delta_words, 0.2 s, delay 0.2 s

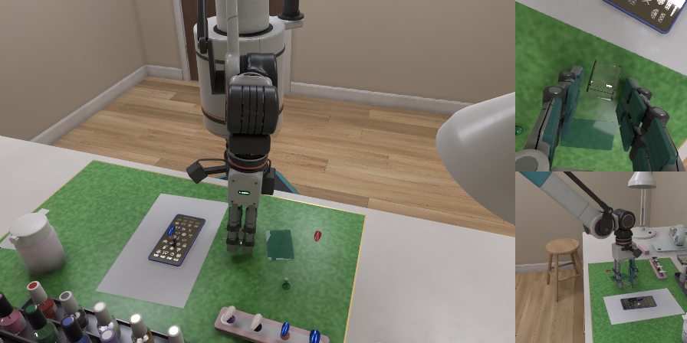R -37 516 516, -9 100 1, 6 0 100, 47. Camera 545, -1 59 81, 100 2 0

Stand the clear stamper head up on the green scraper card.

R left 3 up 2 tipaway 1 tipleft 18
